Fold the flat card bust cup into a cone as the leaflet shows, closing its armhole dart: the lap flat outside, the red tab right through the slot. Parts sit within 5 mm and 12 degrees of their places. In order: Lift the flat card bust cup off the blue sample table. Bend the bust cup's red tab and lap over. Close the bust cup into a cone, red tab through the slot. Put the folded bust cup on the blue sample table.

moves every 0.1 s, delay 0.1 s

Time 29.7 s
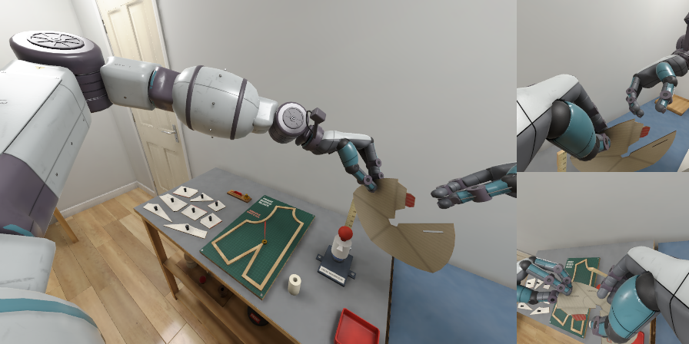C528 R593551325411545507532550580032t521531653i529583655m506584654e654552191 L568555346549571449417520448000t519452653i525437654m505435653e409498350

R496501512509496504500 L491505507490493502500
R495502513506495504500t500501500 L491504506490492503500
R494502514504495504500 L491505506490492503500
R492503514502495504500 L492504506490493503500
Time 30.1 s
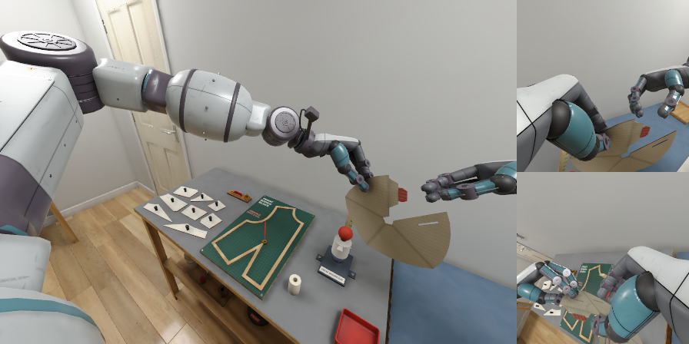C528 R591551329408540506524542587032t521532653i529584654m506584655e654557195 L565557348552565445423509437000t519452653i525437654m505435653e406497348

R491504515500495504500 L491506506490493503500e493500497
R489504515498494504500 L491505506491492502500e492498496
R489505515496494504500 L490505506491492502500e493496495
R489505514495494504500 L491504505491493502500e494492494
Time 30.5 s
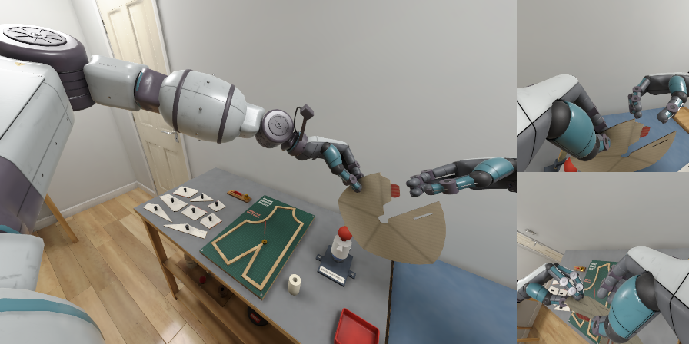C528 R587552335406535498514544589032t521532653i529584654m506584655e652560205 L562558350556559442430497429000t519452653i525437654m505435653e403496346

R489505512494494503500 L492504504492494503500e496493495
R492502508496496501500 L495502502495496502500e498494496
R497501504
R500501500499500500500
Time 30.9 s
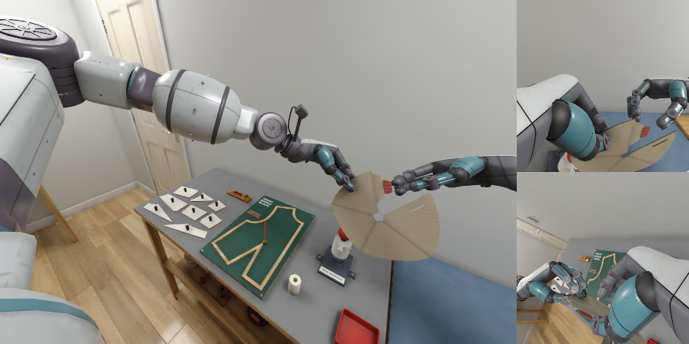C528 R583553339406531489507550586032t521532653i529584654m506584655e651560212 L559560352559554441435488425000t519452653i525437654m505435653e402494345

R501499499 L500500499500500500500
R500499499m500499500
R489497496502504498500t500503500i500496500m500496500
R475494491504509494500t500504500m500495500e506487480
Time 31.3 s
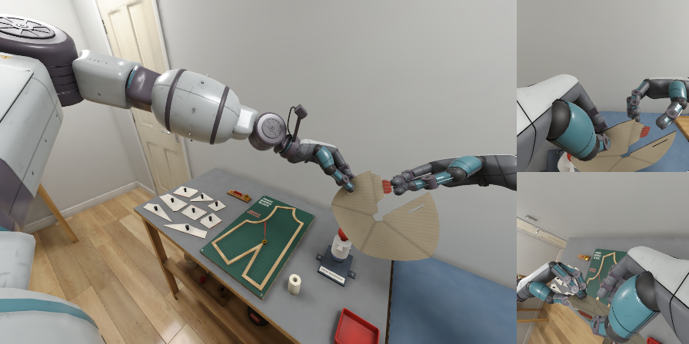C528 R583553339406531490507551586031t521532653i529584654m506584655e651560212 L559560352559554441435488425000t519452653i525437654m505435653e401494345

R471494491505513492500i500496500m500495500
R477498496505513492500t500503500i500495500m500495500
R487502501503509495500t500503500m500495500
R496502502t500503500i500495500m500495500
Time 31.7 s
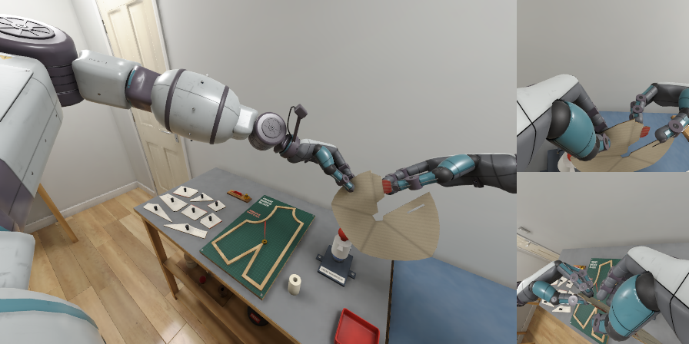C528 R573552338409541507526543586021t522536653i529578655m506577655e653554206 L559559352559554441435488425000t519452653i525437654m505435653e402495345

Rt500503500i500495500m500495500 L502501502
Rt500503500i500495500m500495500
Rt500504500i500495500m500495500
Ri501495500m500495500
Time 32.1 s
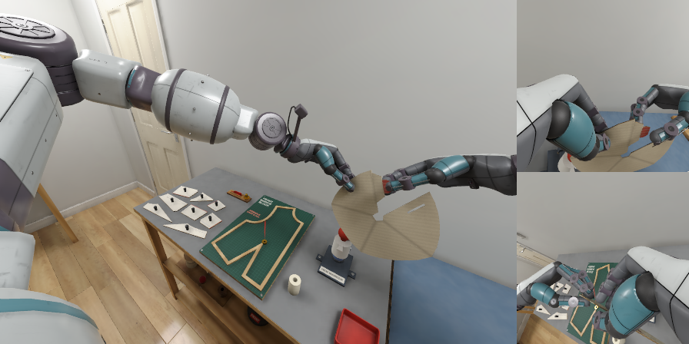C528 R573553338409541509528543586012t522540653i529573655m506571655e653554205 L559559352559554440435488425000t519452653i525437654m505435653e401494345

Rt499504500i501495500m500495500
Rt499504500i500495500m500495500
R501502503499496502500i500495500m500499499
R501503505496490506500t500502499i500498499m500499499
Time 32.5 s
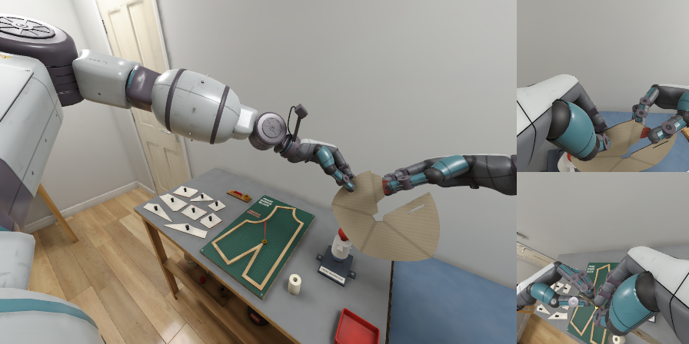C528 R573552338409541509528543586004t521543653i530567655m506567655e653555206 L559559352559554440435488425000t519452653i526437654m505435653e402494345

R501504507495486509500t501506498i500497498m500497498
R501504507494485510500t502511496i499495497m500496498
R500504506494485509500
R499503505494485509500m500496498e490510530
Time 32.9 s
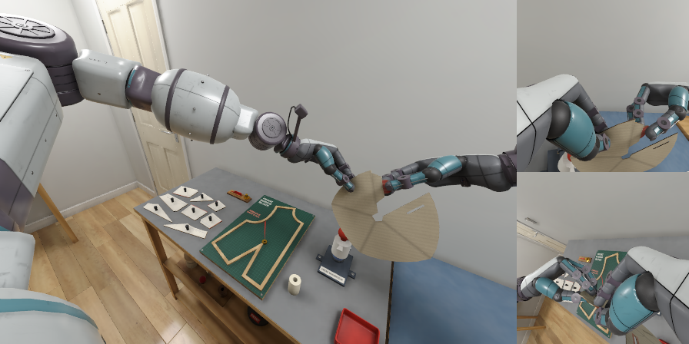C528 R573553339405530488506551586000t522546652i530565654m506566654e649561216 L559559352559554440435488425000t519452653i525437654m505435653e402494345

R499502504495485509500t501508498m500495498e490509529
R499502504495485509500e488510530
R499503503496489507500e491508522
hold
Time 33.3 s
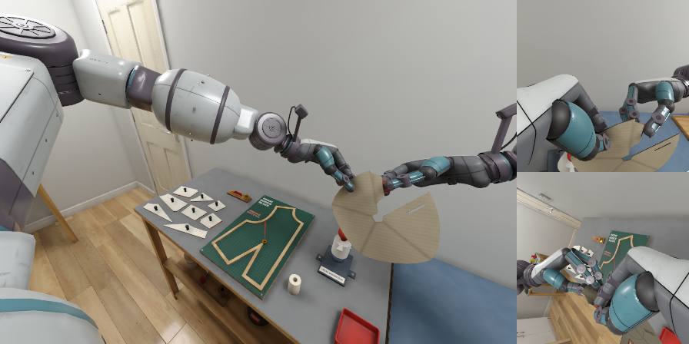C528 R573554340407516467481557580000t521547652i529564653m506566654e645565227 L559560352559554440435488425000t519452653i525437654m505435653e402494345

R500501500499499501500
hold
hold
R500500500t501507498
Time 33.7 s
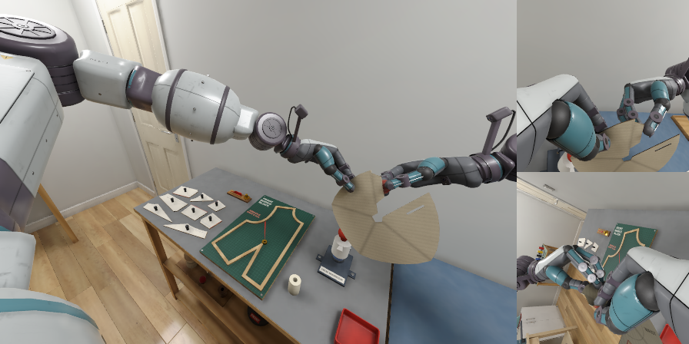C528 R573554340408514465479557579000t521547652i529564653m506566654e645565228 L559559352559554440435488425000t519452653i525437654m505435654e402495345

Rt500503499i500498499m500498499
R501500501t500499500i500501500m500501500
Lt504480493m501506497
Ri500501500m500501500
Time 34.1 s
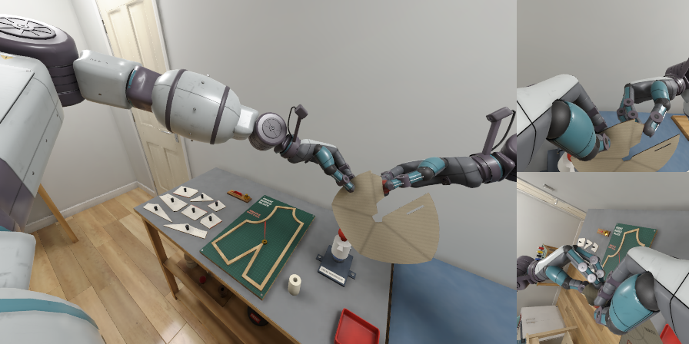C528 R573554340408514465479557579001t521545652i529565653m506567655e645565228 L559560352559554440435488425000t519452653i525437654m505435654e402494345

Rt500499500i500501500m500501500
Rt500499500i500502500m500502500
Rt500494500i500507500m500507500
Rt501489500i500512501m500514500
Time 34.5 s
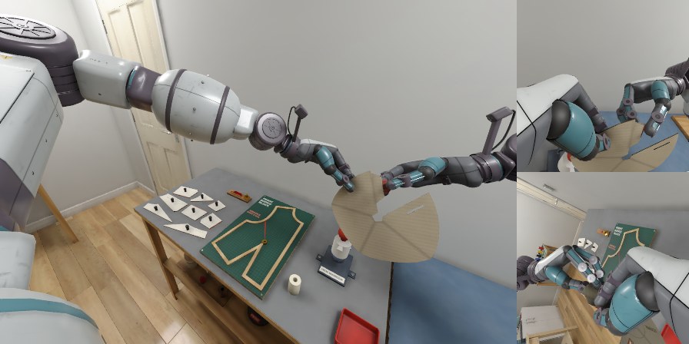C528 R573554340408514465479557579004t521543653i529567653m506569654e645565228 L559559352559554441435488425000t519453653i526437654m506435653e402494345

Rt501489500i500511501m500511500
Rt500494501i500508501m500506500
Rt500499500
Rt500502500
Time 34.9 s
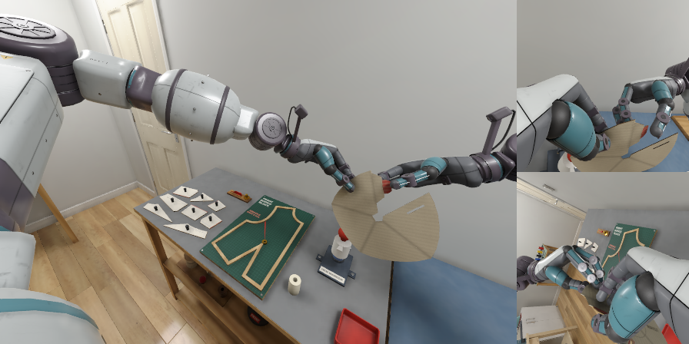C528 R573554340408514465479557579026t521533653i529579654m506580654e645565228 L559559352559554441435488425000t519453653i526437654m506435653e402494345

Rt500503500
R501500500i501500500
R504500501
R509499503
R514497501501503497500
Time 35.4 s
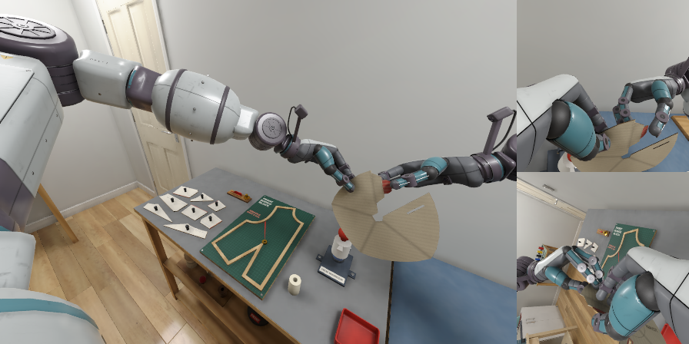C528 R575554341407514465479557579024t521536653i530579654m506580654e645565228 L559559352559554441435488425000t519453653i526437654m506435653e402494345

R519494498503508495500
R516494495503508495500
hold
hold
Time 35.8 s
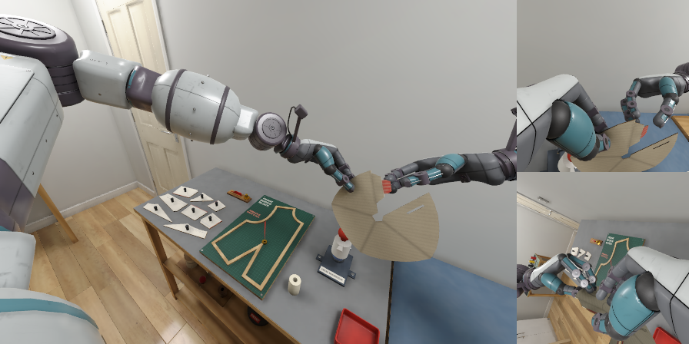C528 R580552340406520473489556582024t521536653i530579654m506580654e647562223 L559559352559554441435488425000t519453653i526437654m506435653e402495346

R500501502
hold
hold
R494504502499500501500
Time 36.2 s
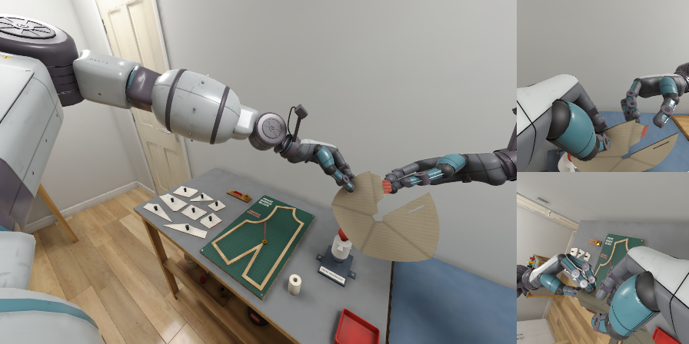C528 R580553340406520473489556582024t521536653i530579654m506580654e647562223 L559560352559554440435488425000t519453653i526437654m506435653e402494345

R488508505
R486509506499500501500
R490506505
R493504506
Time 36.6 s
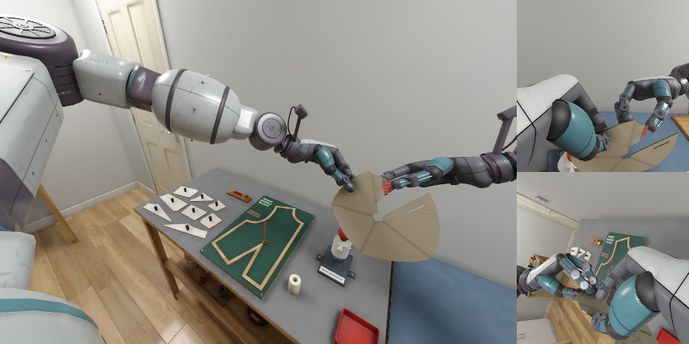C528 R576555342406519473488557582024t521536653i530579654m506580654e646564225 L559559352559554440435488425000t519453653i526437654m506435653e402494345

R495504507
R495505508
R495506509
R494505508500501499500
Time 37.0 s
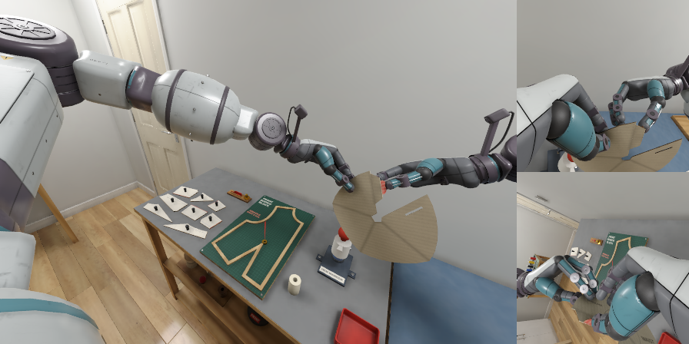C528 R574557346406519473488557582024t521535653i530579654m506580654e645565228 L559559352559554440435488425000t519453653i526438654m506434654e402495345

R492504506500502499500t500501500e500497502
R492503504501502499500
R492503502501502498500
R494502501501503498500
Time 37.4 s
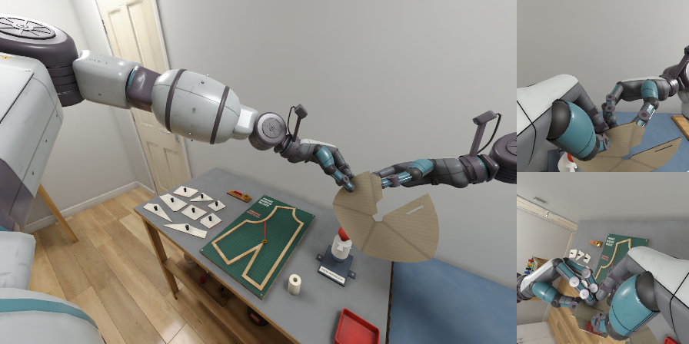C528 R571559348405521475491556582023t521536653i530579654m506580654e645564229 L559559352559554440435488425000t519453653i526438654m506434654e402495345

Rt500501500
hold
R501500501
R508501506
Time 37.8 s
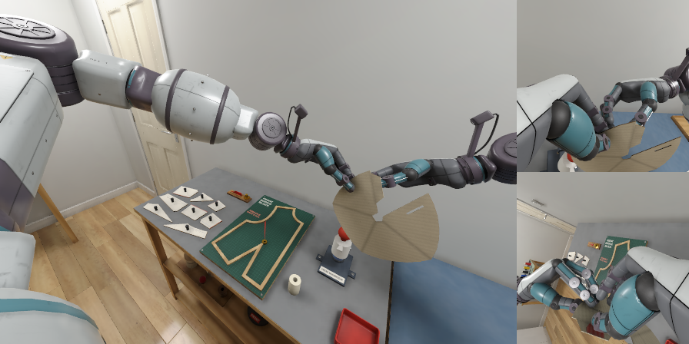C528 R570559348405522477493556583022t521537653i530579654m506580654e645564228 L559559352559554440435488425000t519453653i526438654m506434654e402494345

R516502510500499500500t500499500
R522498505
R522493495500501499500
R512487481502505497500
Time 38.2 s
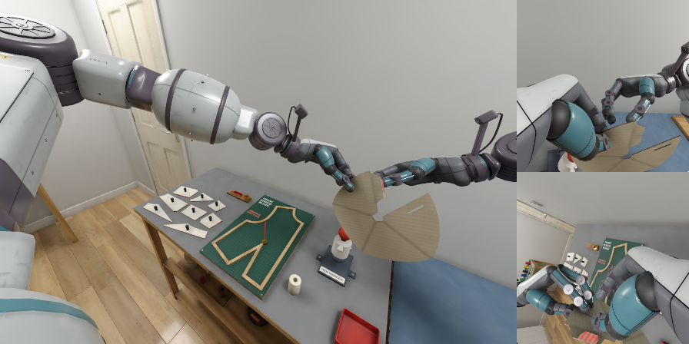C528 R578558349405522477493556582023t521536653i530579654m506580654e645564228 L559559352559554440435488425000t519453653i526438654m506434654e402494344

R497486471503508495500e515488461
R482490472504509494500e513488463
R474495480503508495500e509490473
R479502495502505497500
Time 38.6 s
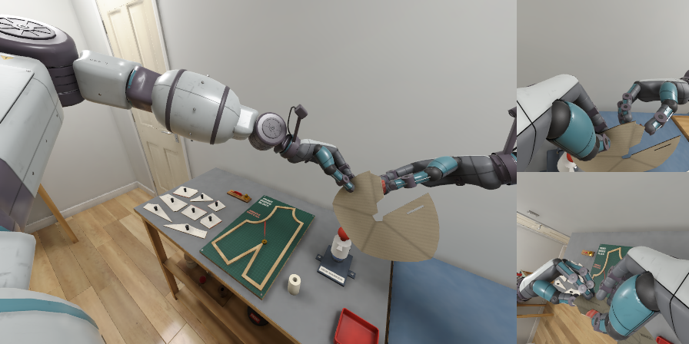C528 R573555340405530489506552585023t521536653i530579654m506580654e650560216 L559559352559554441435488425000t519453653i526438654m506434654e402495346

R490506506
R501506513499498501500
R507505514498496503500
R509505514498495503500
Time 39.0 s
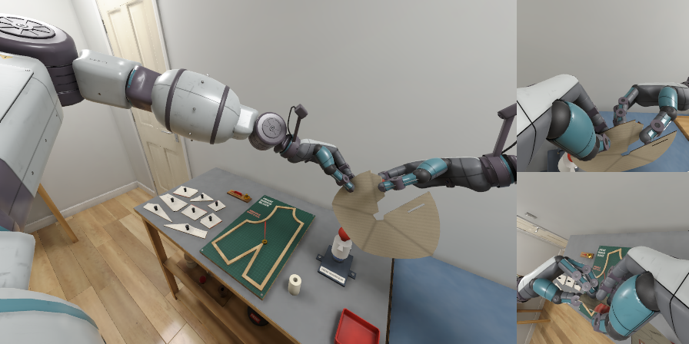C528 R571556343405529488505553585024t521535653i530579654m506580654e649560218 L559559352559554441435488425000t519453653i526437654m506435653e402494345

R506506514498495503500
R502506515498495504500
R498508515498494504500
R495508512498495503500t501503500 Lt504479492m500502498
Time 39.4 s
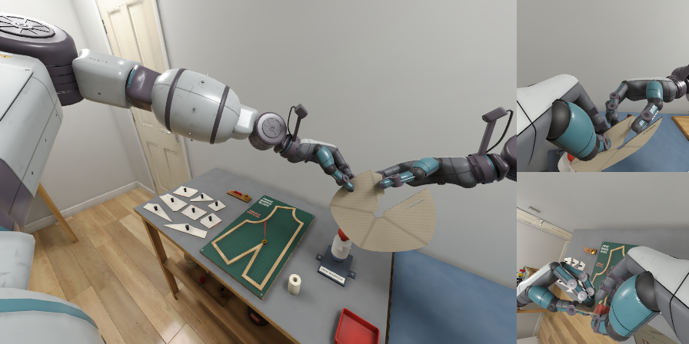C528 R573558349405524480496555583027t521533654i530579654m506580654e646564227 L559559352559554441436488424000t520453653i525437655m506437652e402494345

R493507510499496502500t501504499
R494504505499498502500t501506499
R497502502
Rt502509499
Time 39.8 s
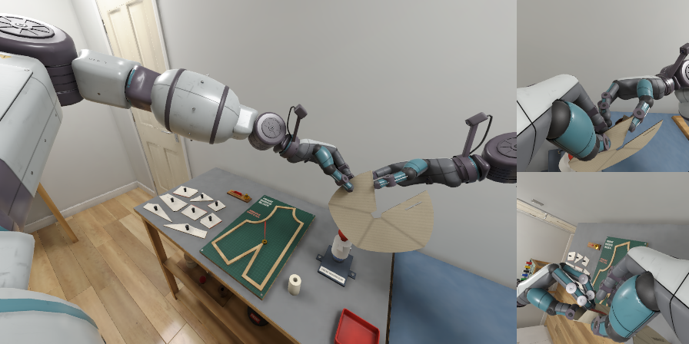C528 R571560351405520476491556582029t520531654i530579654m506580654e644566231 L558560352559554441436488425000t519453653i525436655m506437652e402494345

R500500501t503510499
R506501504501502498500t503511498e501494499
R514500507501504497500t503511498
R521496500502505497500t503510498 Li503519492m500502500
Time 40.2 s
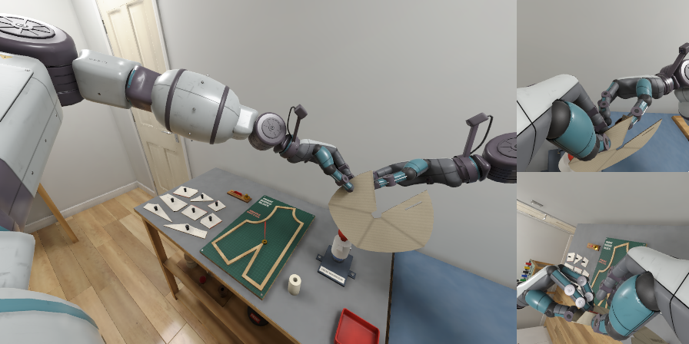C528 R574560352405522478494556583023t522536653i530579654m506580654e644564231 L559560352559554441436488424000t520453653i525436655m506437652e402494345

R526494489502506497500
R529488475504509494500t499498500
R530485467505512492500t498494501e519485446
R527485461506514491500t498493501e518483438
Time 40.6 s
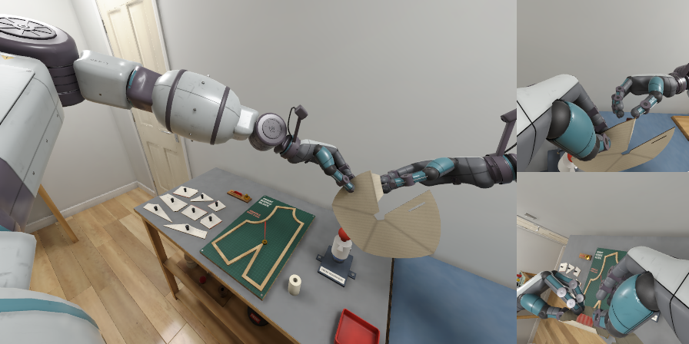C528 R585557345405530491508551585019t522540652i530580654m506580654e649561216 L559560352559554440435488425000t520453653i526437654m506435653e402495345

R522488461506515491500e515483435
R518490462506515490500
R515493464506515490500
R512493466506515490500
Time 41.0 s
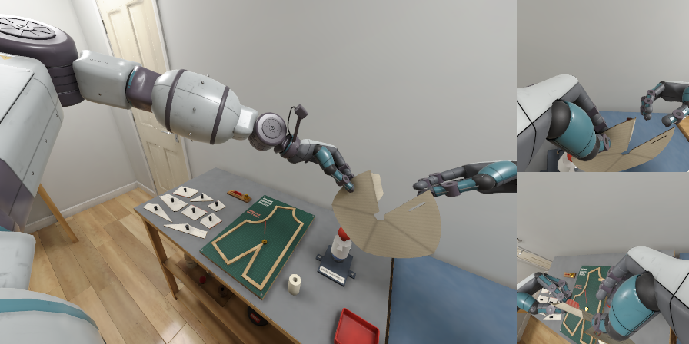C528 R594553331411543514533541585023t521536653i530580654m506580654e654554191 L559559352559554440435488425000t520453653i526437654m506435653e402494345

R510496468506515491500
R506499470506515491500
R503501471506515490500
R498504475506515490500
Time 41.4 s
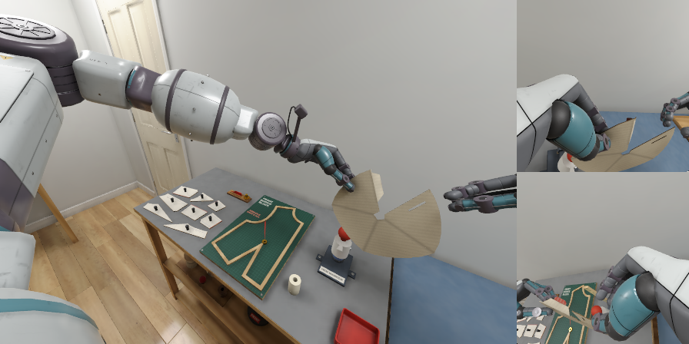C528 R597553319423552537556527578023t521536653i530579654m506580654e653549170 L559559352559554440435488425000t520453653i526437654m506435653e402495345

R493507480506514491500
R488511489504511493500
R486512498503507495500
R490509503
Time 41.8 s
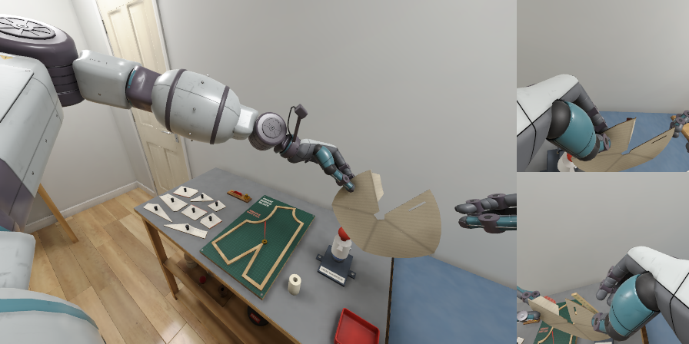C528 R594556314436556552570516569023t521536653i530580654m506580654e652549162 L559559352559554441435488425000t520453653i526437654m506435653e402494345

hold
R501501501500500500500
hold
R500500499
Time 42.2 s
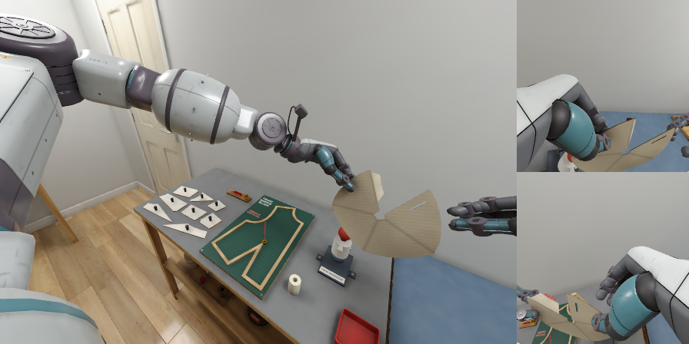C528 R593557315437556553571515569023t521536653i530579654m506580654e652549163 L559559352559554440435488425000t520453653i526437654m506435653e402494345

hold
hold
R498505508500499499500
R495509514500498498500e502501518
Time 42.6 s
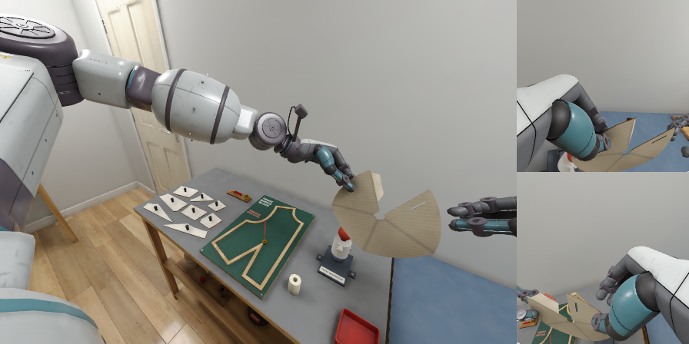C528 R593558316437556553571514569023t521536653i530580654m506580654e653550164 L559559352559554441435488425000t520453653i526437654m506435653e402494345

R491513517500498498500
R490512515
R488513511
R490508508500500500500
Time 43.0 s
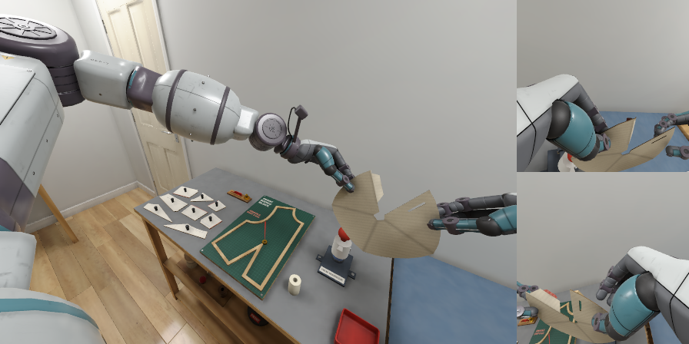C528 R589563322437558552570513571023t521536653i530580654m506580654e654552171 L559560352559554440435488425000t520453653i526437654m506435653e402494345

R493505504
hold
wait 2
Rt500503500i500497500m500497500
R500501501t500504500i500495500m500495500
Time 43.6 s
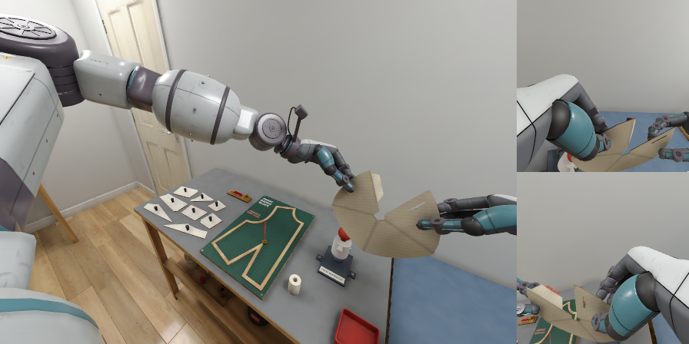C528 R587565323437558551570513571023t521536653i530579654m506580654e654553174 L559560352559554441435488425000t520453653i526437654m506435653e402495345

Rt500504500
Rt500504500i500495500m500495500
Rt500503500i500495500m500495500
Rt500503500i500495500m500495500
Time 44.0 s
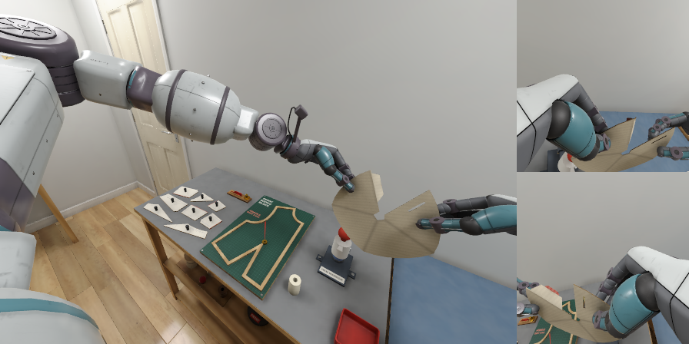C528 R587565323437558551570513571013t522541653i530574655m506574654e654553174 L559560352559554440435488425000t520453653i526437654m506435653e402495345

Rt500503500i500495500m500495500
Rt500504500i500495500m500495500
Ri500495500m500495500
R501500501499499500500t500504500i500496500m500495500
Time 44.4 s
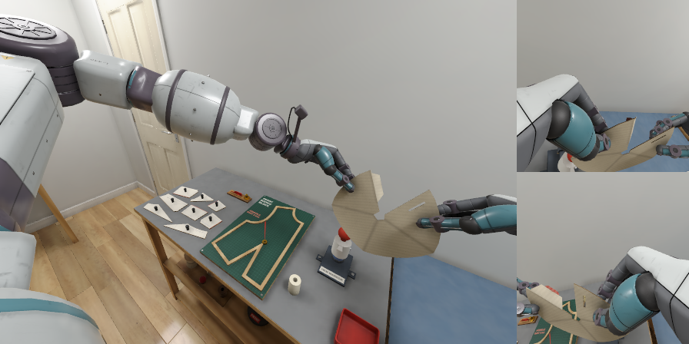C528 R587565323437558551570513571003t522544653i530568655m506568655e654553174 L559560352559554441435488425000t520453653i526437654m506435653e402495345

R505501506498493502500t500504500
R510501512496486504500t500503499i499497499m500499499
R513502516495483505500t501511496i499492497m501497498
R512501517494482505500t502519492i499486494m501494496
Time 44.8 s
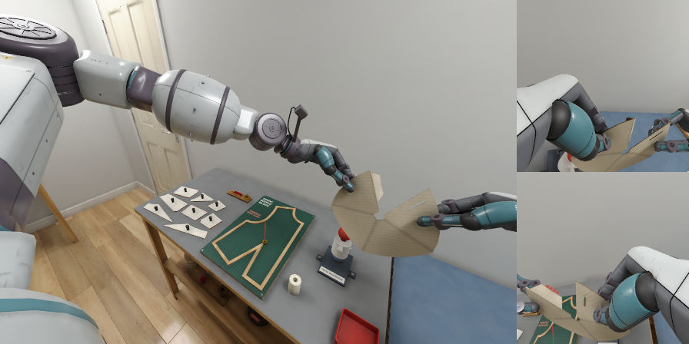C528 R589565326429557541559519578000t522546653i530565655m505565655e654553178 L559560352559554441435488425000t520453653i526437654m506435653e402494345

R509501518493482505500t502522491i499485493m501493496e501501531
R507500518492483504500t502521492m500492496e501501535
R504500518492483503500e499501541
R503500519491483502500m500493497
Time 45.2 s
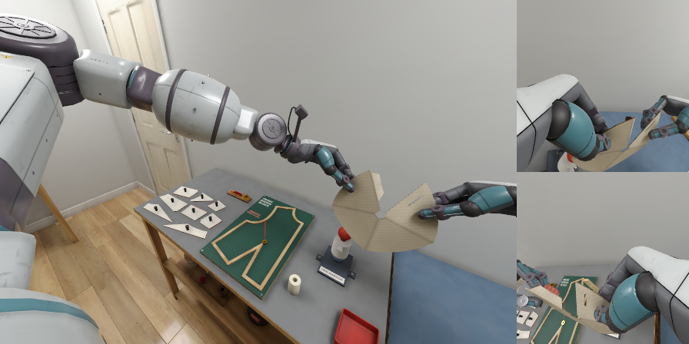C528 R592565332418555516537530588000t521548652i529564654m506564654e654554191 L559559352559554441435488425000t520453653i526437654m506435653e402494345

R502499520491483500500
R500500519490483499500
R498499519489484499500
R496499519489484498500
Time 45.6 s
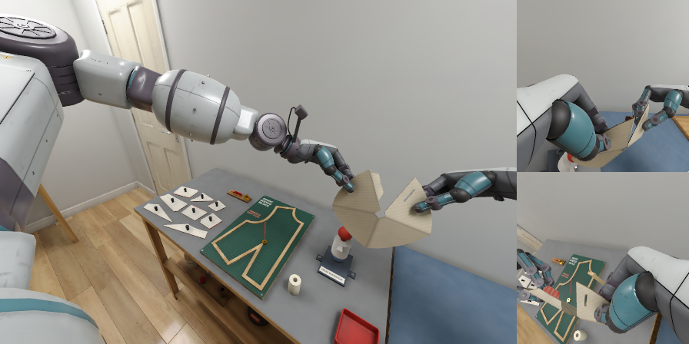C528 R593565338417555488515543589000t521548652i528564654m505564654e651553212 L559560352559554441435488425000t520453653i526437654m506435653e402494345

R495499518489485496500
R494499518489485495500
R493499517489486493500
R491499517489486492500
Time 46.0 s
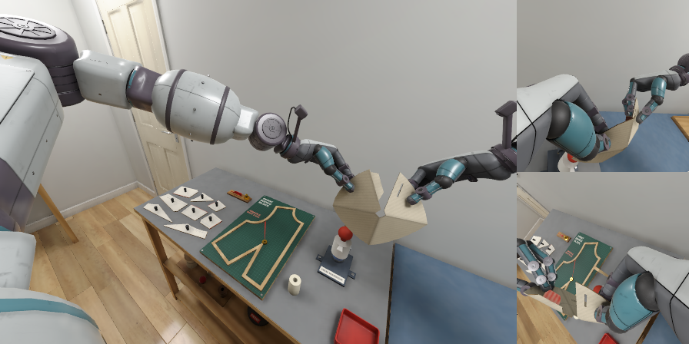C528 R591565344425554462499556583000t521548652i528564654m505565654e645549234 L559560352559554441435488425000t520453653i526437654m506435653e402495345

R490498516489486491500e476475548
R488498515489487490500e474475546
R487496513491488487500
R486495511493489486500
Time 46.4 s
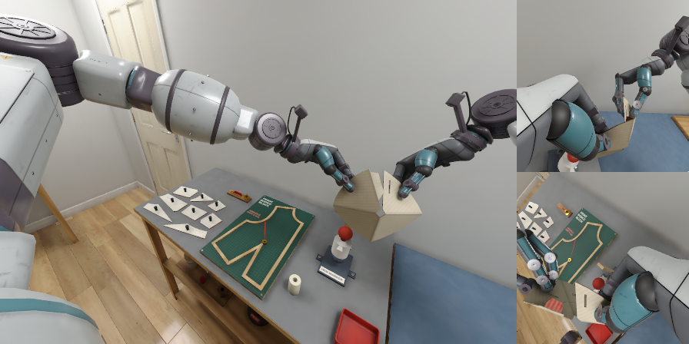C528 R588564349441555441491568573000t521548652i528564654m505565654e634539252 L559559352559554441435488425000t520453653i526438654m506435653e402494345

R487493509496490484500
R486493507498491483500
R486491504501492483500
R485490501503493483500
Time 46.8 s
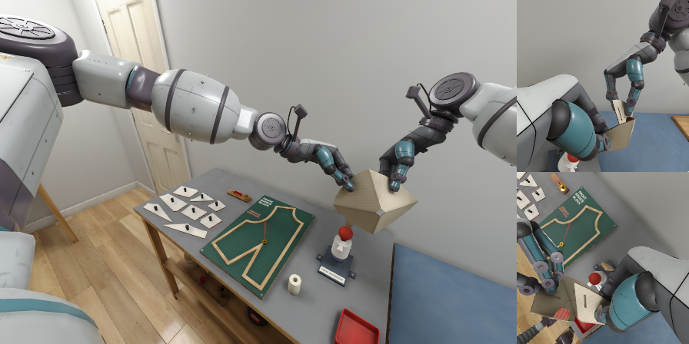C528 R583562352463562431496573568000t521548652i528564654m505564654e626530262 L559559352559554440435488425000t519453653i526438654m506435653e402495345

R486490499506495483500
R487490499507496484500
R492494499505498489500
Re499490498
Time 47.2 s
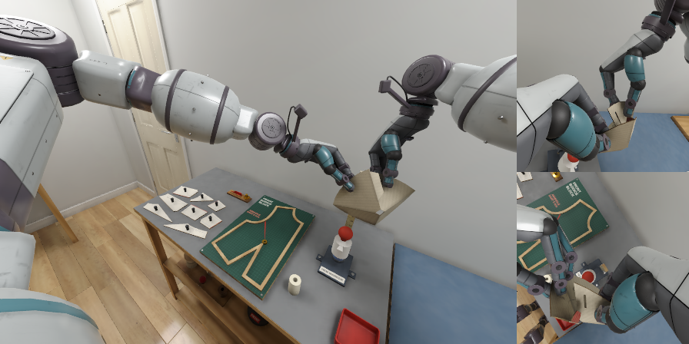C528 R579558352483573434506568573000t521548652i528564654m505564654e624522263 L559559352559554440435488425000t519453653i526438654m506435653e402495345

hold
hold
hold
R502499498502501503500
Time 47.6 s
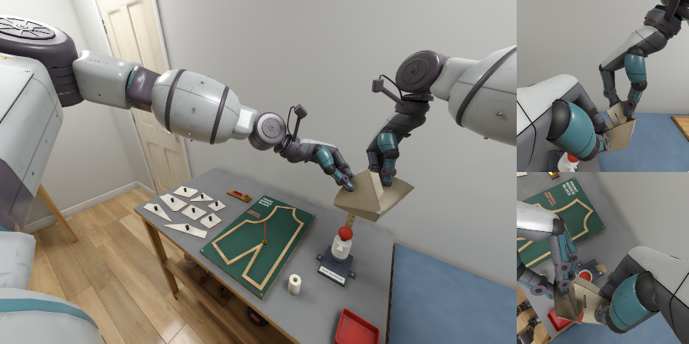C528 R579558352485574434507567574000t521548652i528564654m505564654e624521262 L559559352559554440435488425000t519453653i526438654m506435653e401495345

R503497496505501504500
R504495493509501504500
R501492491512500503500
R501492490514499503500
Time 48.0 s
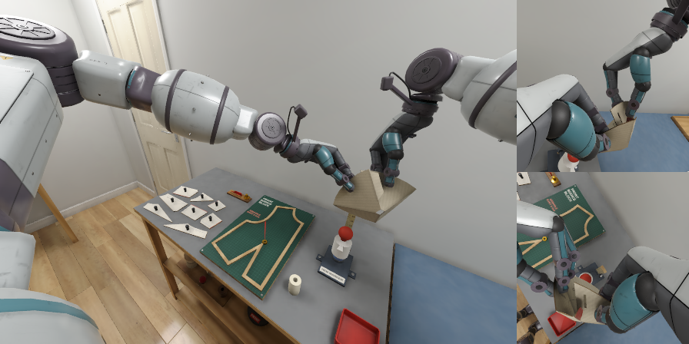C528 R579557350482578441504561579000t521548652i528564654m505564654e630523255 L559559352559554440435488425000t519453653i526438654m506435653e402495345

R500492490514499502500
R499494490512499500500 Lt503479492i503516493m500505497
R498495491511500499500
R498496492510498500500
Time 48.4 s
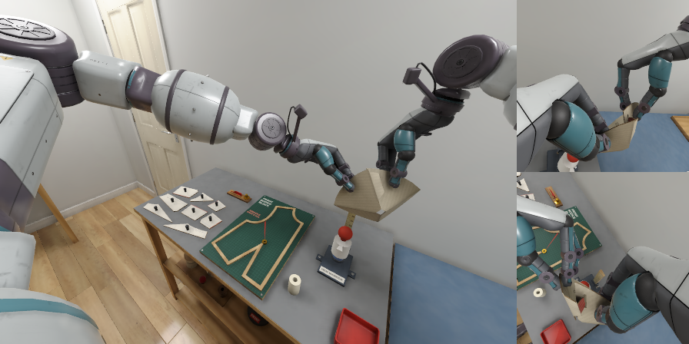C528 R579555347482588456502545589000t521548652i528564654m505564654e637524245 L559559352559554440435488425000t520453653i528438654m505435653e401495345

R499496493510496501500 Li500513494
R500496493510495502500
R500497493510495502500
R500498495506497502500
